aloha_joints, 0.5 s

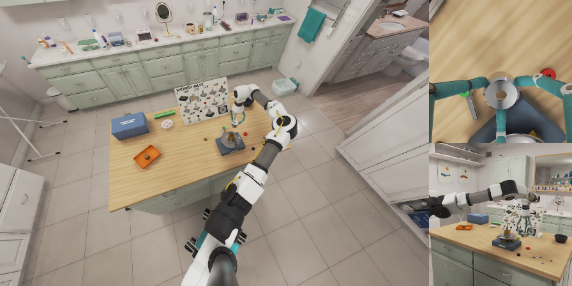R joints 35 111 -55 70 -66 77 -12, 292 -765 966, 1 0 -100, -90 44 -1, 47, tips 0 -29 199, 26 15 199, -26 16 200. Torso joints 327. Base. Head -59 58. Camera 56 -73 1838, 27 -45 -85, -85 -52 0
[0.613, 1.945, -0.953, 1.216, -1.144, 1.350, -0.211, 0.27, 0.000, -0.029, 0.199, 0.026, 0.015, 0.199, -0.026, 0.016, 0.200, 0.327, 0.000, 0.000, 0.000, -1.025, 1.014]

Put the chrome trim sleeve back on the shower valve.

[0.656, 2.141, -0.806, 1.412, -1.099, 1.530, -0.238, 0.18, 0.000, -0.012, 0.195, 0.006, 0.003, 0.193, -0.004, 0.000, 0.192, 0.327, 0.000, 0.000, 0.000, -1.024, 1.014]
